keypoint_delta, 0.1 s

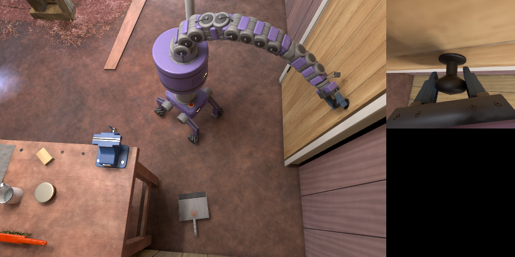R 696 1137 527, 59 29 -75, 18 -96 -23, 53. Base. Camera 2152, -4 94 34, 100 4 0

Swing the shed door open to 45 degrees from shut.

R480500506498487494491516498 B500500500
